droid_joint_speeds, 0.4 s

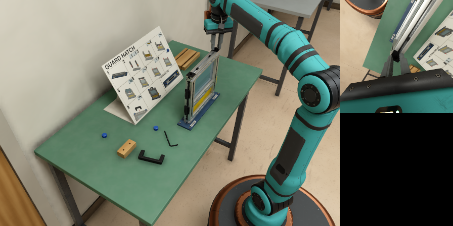R joints 29 -7 94 0 93 15, 512 -248 286, -1 0 -100, 70 72 0, 19. Camera 17 824 977, 41 -60 -68, -82 -57 0

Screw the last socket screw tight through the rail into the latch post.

[0.00, 0.00, 0.00, 0.02, 0.01, -1.94, 0.83]
